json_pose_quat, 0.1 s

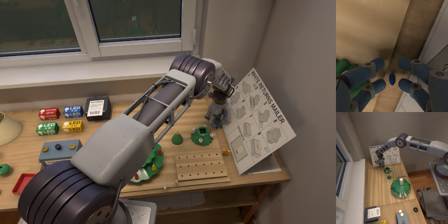R 841 -333 40, 0 0 -100, 53 -85 0, 18, tips 18 -18 146, 18 16 147, -18 17 147, -18 -18 146. Base. Camera 68 -199 908, 68 10 -73, 12 -99 -2
{"arm": {"position": [0.841, -0.333, 0.040], "rotation": [0.000, -0.961, -0.276, -0.001], "gripper": 0.018, "thumb": [0.018, -0.018, 0.146], "index": [0.018, 0.016, 0.147], "middle": [-0.018, 0.017, 0.147], "ring": [-0.018, -0.018, 0.146]}, "base": [0.000, 0.000, 0.000]}

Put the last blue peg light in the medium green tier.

{"arm": {"position": [0.841, -0.333, 0.027], "rotation": [0.000, -0.961, -0.277, -0.001], "gripper": 0.010, "thumb": [0.018, -0.014, 0.146], "index": [0.018, 0.010, 0.147], "middle": [-0.018, 0.012, 0.147], "ring": [-0.018, -0.013, 0.146]}}
